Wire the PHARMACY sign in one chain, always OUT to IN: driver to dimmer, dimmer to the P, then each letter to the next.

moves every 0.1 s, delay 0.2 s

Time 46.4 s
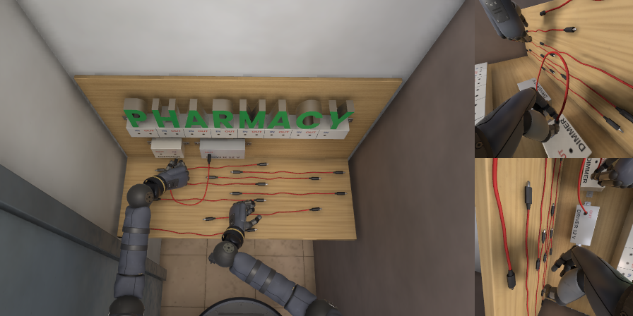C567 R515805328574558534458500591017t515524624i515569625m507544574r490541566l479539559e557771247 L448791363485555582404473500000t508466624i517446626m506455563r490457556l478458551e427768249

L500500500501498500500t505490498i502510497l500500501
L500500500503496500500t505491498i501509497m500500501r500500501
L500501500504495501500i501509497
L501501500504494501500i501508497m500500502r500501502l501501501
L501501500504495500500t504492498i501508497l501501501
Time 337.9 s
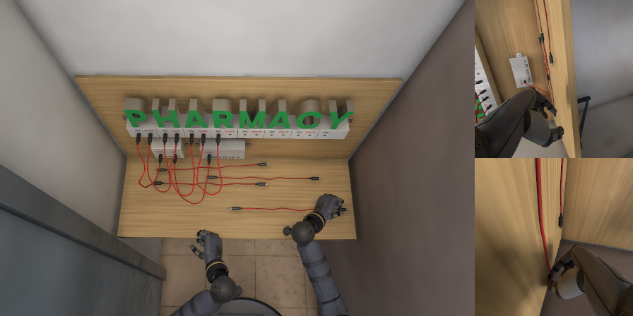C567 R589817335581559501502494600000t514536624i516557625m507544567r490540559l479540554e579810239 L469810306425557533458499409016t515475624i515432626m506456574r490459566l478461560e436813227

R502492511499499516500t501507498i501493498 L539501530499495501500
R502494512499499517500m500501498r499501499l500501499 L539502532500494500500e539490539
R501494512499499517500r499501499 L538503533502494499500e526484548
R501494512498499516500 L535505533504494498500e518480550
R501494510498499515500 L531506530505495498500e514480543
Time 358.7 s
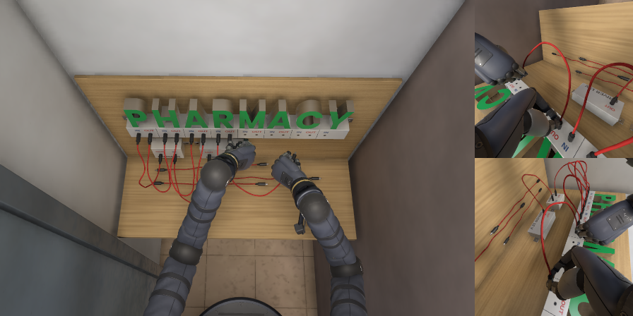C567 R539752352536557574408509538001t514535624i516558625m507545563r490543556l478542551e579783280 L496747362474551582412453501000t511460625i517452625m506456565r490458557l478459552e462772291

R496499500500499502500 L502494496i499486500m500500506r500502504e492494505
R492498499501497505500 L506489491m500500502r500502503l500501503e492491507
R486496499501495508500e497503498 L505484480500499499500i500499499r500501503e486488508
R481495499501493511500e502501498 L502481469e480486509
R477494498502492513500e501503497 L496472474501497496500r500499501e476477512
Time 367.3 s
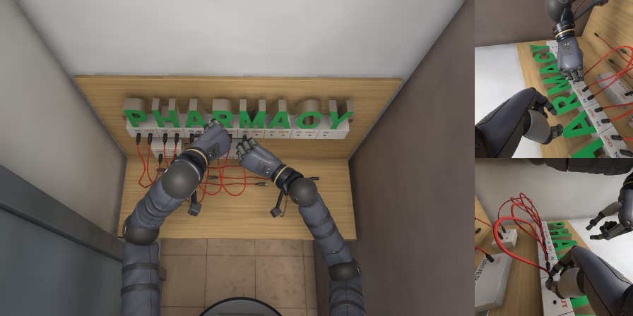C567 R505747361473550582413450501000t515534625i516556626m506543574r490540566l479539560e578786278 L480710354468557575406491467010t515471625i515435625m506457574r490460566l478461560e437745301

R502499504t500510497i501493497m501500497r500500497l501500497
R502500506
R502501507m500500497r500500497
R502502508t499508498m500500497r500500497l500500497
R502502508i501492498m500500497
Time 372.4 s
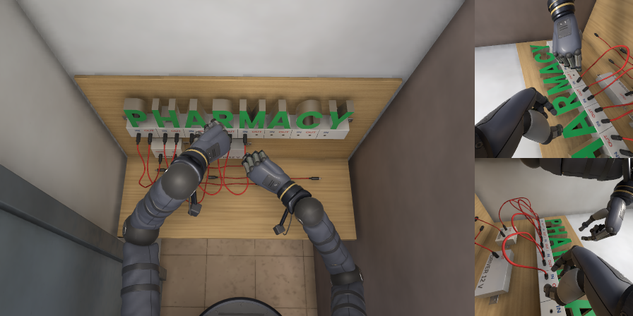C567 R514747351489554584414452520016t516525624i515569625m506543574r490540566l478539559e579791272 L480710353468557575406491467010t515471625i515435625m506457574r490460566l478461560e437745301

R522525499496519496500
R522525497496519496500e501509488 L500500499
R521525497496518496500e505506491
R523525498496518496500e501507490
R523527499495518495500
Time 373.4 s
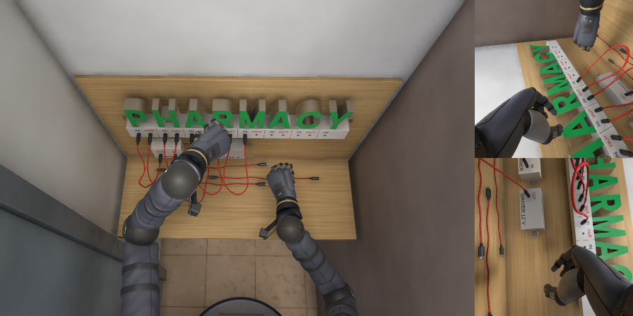C567 R540777351550563560443472577016t516525624i515569625m506543574r490540566l478539560e576801261 L480710353468557575406491467010t515471625i515435625m506457574r490460566l478461560e437745301

R523534511495518496500e494501501
R521535511495517495500e500495507
R521534513495517495500e500493510
R523535514495518496500e499491513
R523535514495517496500e497490516
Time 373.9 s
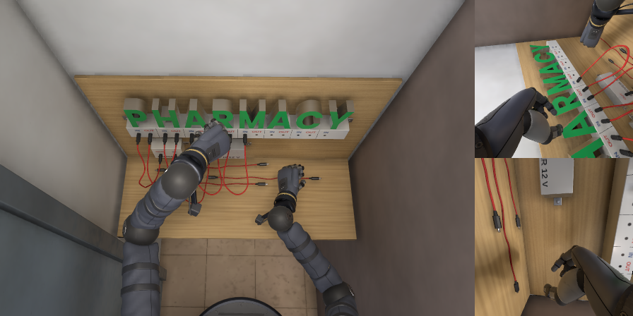C567 R554795356571562534469483594016t516525624i515569625m506543574r490540566l478539560e576799263 L480710353468557575406491467010t515471625i515435625m506457574r490460566l478461560e437745301

R521532514496515496500e493491514
R517528512496513497500
R513521508497510497500
R509514506498507498500
R505507503
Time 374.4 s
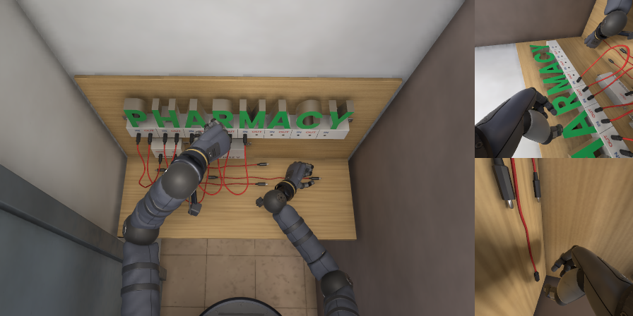C567 R565812362581558507497493600016t516525624i515569625m506543574r490540566l478539560e572795270 L480710354468557575406491467010t515471625i515435625m506457574r490460566l478461560e437745301

R501501501500501500500
hold
hold
R500506500500499500500t500503500i500497500
R500512500i500496500
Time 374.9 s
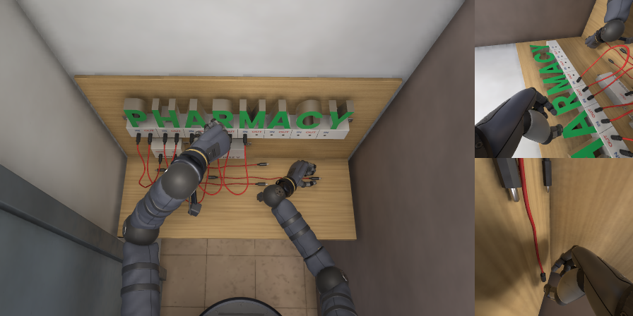C567 R567815363582557502502494600016t516525624i515569625m506543574r490540566l478539560e571794271 L480710353468557575406491467010t515471625i515435625m506457574r490460566l478461560e437745301

R500512500500499500500t500503500i500496500
R500508500t499503500i500495500
R500505499500499500500i500495500
Rt500503500i500495500
Rt502503501i501495500
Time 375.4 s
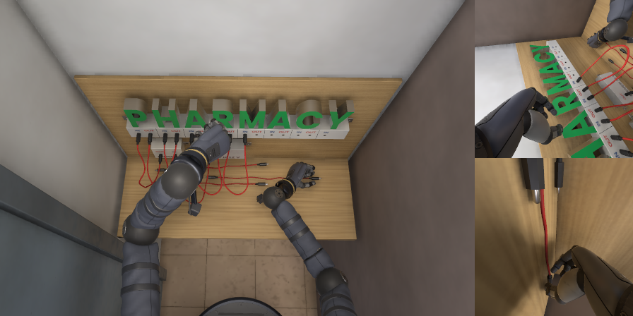C567 R567819363582557503500494600010t514529624i515564625m506543574r490540566l478539560e571795270 L480710353468557575406491467010t515471625i515435625m506457574r490460566l478461560e437745301

Rt502503501i500495500
Rt502504500i500494500
Rt502506500i501494500
Rt502507500i501493500
Rt502502500i501493499
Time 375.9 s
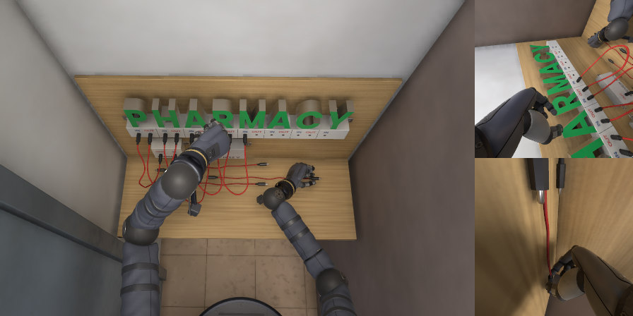C567 R567819363582557504500494600004t513532625i516558626m506543574r490540566l478539560e571795270 L480710353468557575406491467010t515471625i515435625m506457574r490460566l478461560e437745301

Rt502505498i501492497l501500499
Rt503510496i502488495m500500497r500500497l501500497
Rt503514495i503485494
Rm500500497 Le507505500
Rm500500497r500500497l501500497 Le518507501
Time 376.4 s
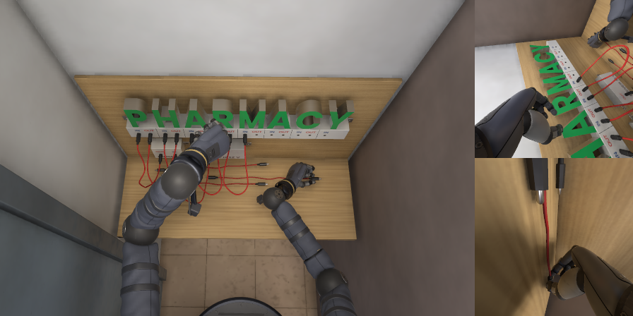C567 R567819363582557504500494600001t514534624i516556626m506543572r490540564l479539558e571795270 L480710353468557575406491467010t515471625i515435625m506457574r490460566l478461560e437745301

Rt502513496i502485494m500500497 Le519509500
Rm500500497r500500497
Rm500500497r499500497l500500498
hold
Rm500500497r500501497l500500498
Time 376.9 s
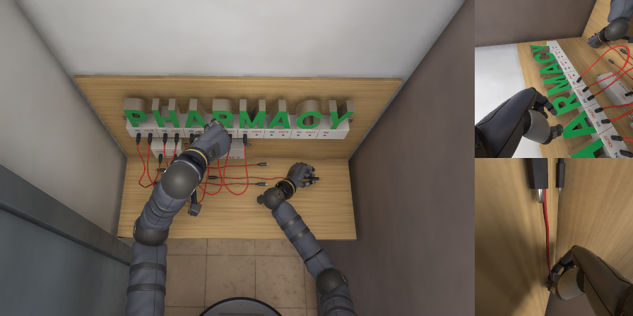C567 R567819363582557504500494600000t514534624i516556626m506544568r491540560l480539555e571795270 L480710354468557575406491467010t515471625i515435625m506457574r490460566l478461560e443748301

hold
R501501500t503515496i503483494m500500497l500501499 Lt501503499i500497500
R502495499499498501500t503518494i504480492m500501498r499501499l500501499 L501500500t501504499i500496500
R505489499499496502500r499501499 L502500501t500504500e494499500
R508488499498493503500t502514496i502486495m500501499l500501499
R509492498497491504500t502509498i502491497r500501499 L500499500500499499500
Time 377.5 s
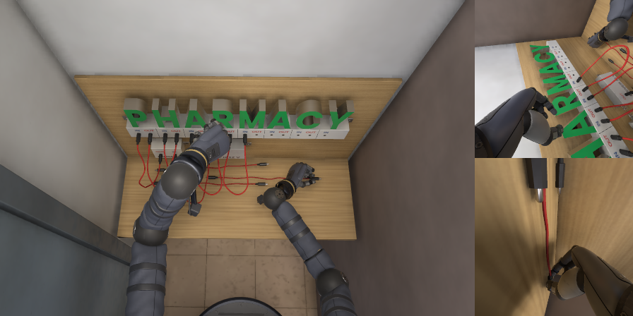C567 R567818363582557505498494600001t514534624i516555626m506544564r490541557l479540552e573795269 L480710354468557575406491467014t515473624i515433625m506457574r490460566l478461560e442748301

R507495499498492504500r500502499l500501499
R505497499499494503500t502509497 L500500500500500500500
Rr500501500
hold
hold
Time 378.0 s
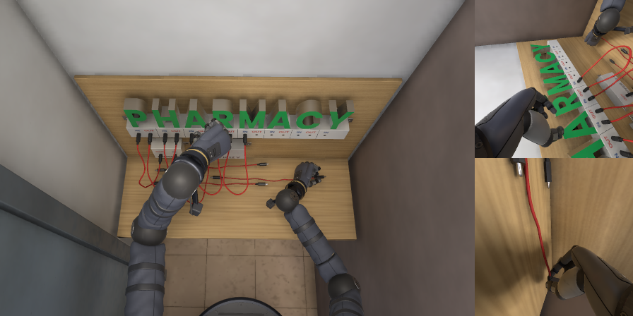C567 R571815363577563514485497599002t514534625i517556626m506545563r490543556l478541551e580796266 L480710354468557575406492466016t515475625i515431625m506457574r490460566l478461560e441747301

L500500499
hold
Re493506497
Re482512492 L500500500
Re475514489
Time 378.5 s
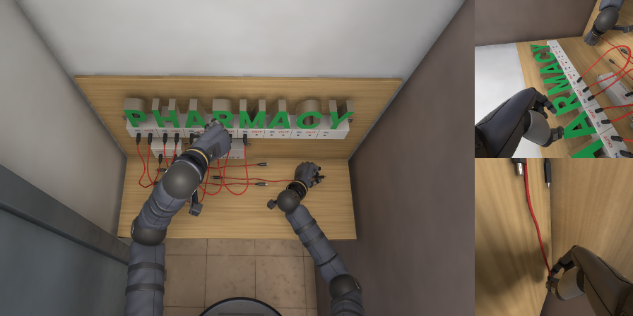C567 R571815363577563514485497599002t514533624i517556626m506545563r490543556l478541551e579797265 L480710354467557575406491466016t515475625i515431625m506457574r490460566l478461560e441747301

Re473512489
R500500500500499500500e471510490
Re474507491
hold
hold
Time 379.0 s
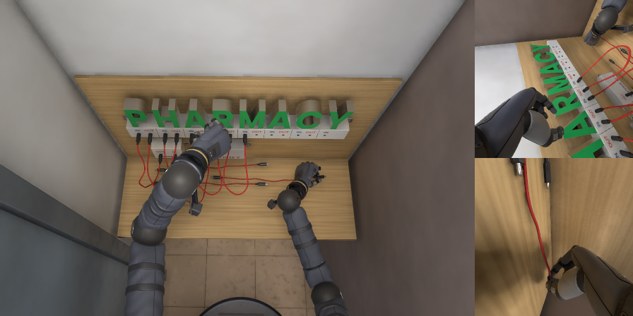C567 R571815363576563514484497599002t514533624i517556626m506545563r490543556l478541551e565803260 L480710354468557575406491466016t515475625i515431625m506457574r490460566l478461560e441747301

hold
R503499499499498501500
R505498499499495502500e515500499
R507497499499492504500e526499498
R509497499498490505500e532497498
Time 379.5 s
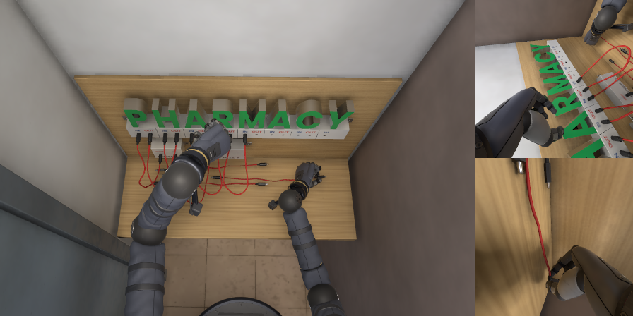C567 R572814363575564516481498598002t514533624i517556626m506545563r490543556l478541551e567803259 L480710354468557575406492466016t515475625i515431625m506457574r490460566l478461560e441747301

R511496498497488505500t502511497i501489496e531497496
R512495498496487506500
R509496498497489505500t502510498i501490497
R506496499498492504500
R504498500499496502500
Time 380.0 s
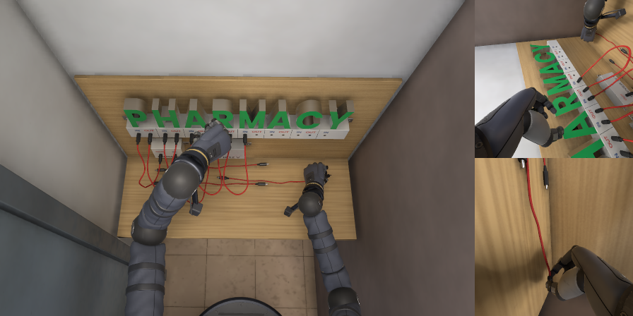C567 R576813363564572527461500592002t514533624i516556626m507545563r490543556l478541551e582802257 L480710354468557575406491466016t515475625i515431625m506457574r490460566l478461560e441747301

Rt501510497 L501501499
L505507495501499499500e496503499
L511514489502497497500e489508497
L517522482503495496500e484509496
L522529477504494495500e481510495
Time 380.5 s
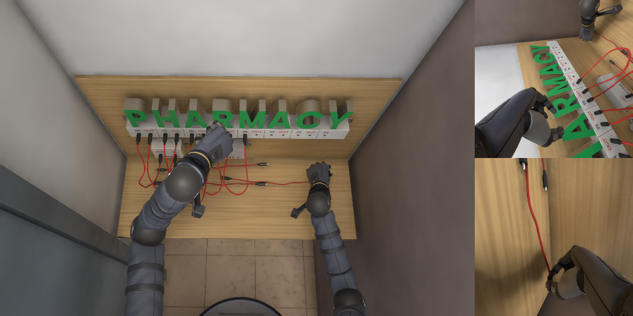C567 R577812363562573529458500591002t514534625i516556626m507545563r490543556l478541551e584801257 L483713351467557575407494464016t515475625i515431625m506457574r490460566l478461560e439749300

L526533475504494494500e483509495
L527535474504493493500e496514495
L526537474503493493500e503516496
L525537474503493493500e507515496
L523537475504492494500e507512497
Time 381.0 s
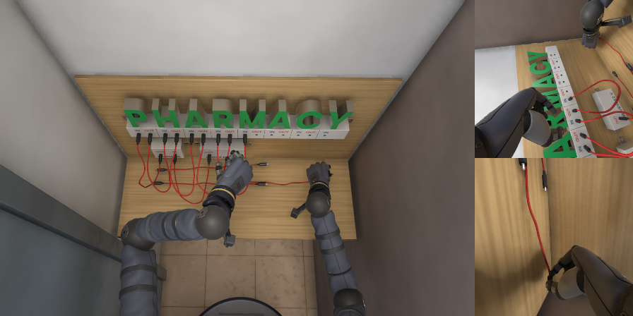C567 R577812363562573529458500591002t514534625i516556626m507545563r490543556l478541551e584801257 L496731338464555575412507453016t515475625i515431625m506457574r490460566l478461560e434756298

L522538474505492494500e504502500
L520541475504492493500e506502500
L516542477504491493500e513513497
L511545478504490494500e516527491
L505546480504490494500e513535485
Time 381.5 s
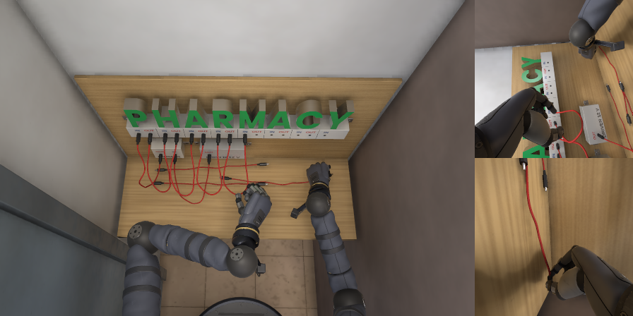C567 R577812363562573529458500591002t514534625i516556626m507545563r490543556l478541551e584801257 L507752325459554574422521441016t515475625i515431625m506457574r490460566l478461560e438761297

L493545486504490495500
R499500499 L481543494503490496500e486523485
L471538504501490498500e474512489
L466534513500490499500e469507489
L469533521498489500500e475507489
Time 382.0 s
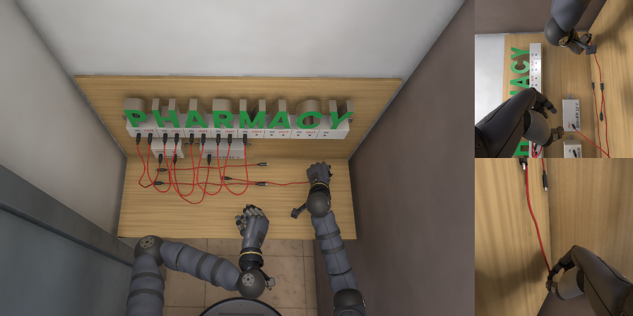C567 R577812362562573529458500591002t514534625i516556626m507545563r490543556l478541551e584801257 L501776319450553569436531430016t515475625i515431625m506457574r490460566l478461560e435775289

L475534528497487501500e485507491
L483533534495487502500
L490532538494486502500
L496532541494486502500
L500530542493486502500
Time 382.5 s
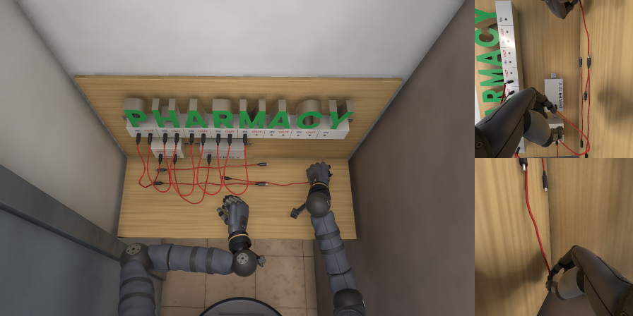C567 R577812362562573529458500591002t514534625i516556626m507545563r490543556l478541551e583801257 L488794334434556551454524414016t515475625i515431625m506457574r490460566l478461560e429779285

L504529543493486502500e534499507
L507527543493487502500e540495509
L508523540493489502500
L508519534494490501500
L507514525496493501500e533488505
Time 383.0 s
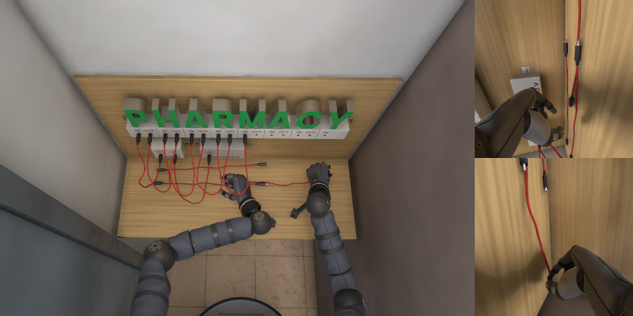C567 R577812363562573529458500591002t514534625i516556626m507545563r490543556l478541551e583801257 L489810356422557525477511403016t515475625i515431625m506457574r490460566l478461560e448778288

L505509516498496500500e523486507
Rt500510497 L503503508499498500500
L501500503
hold
hold
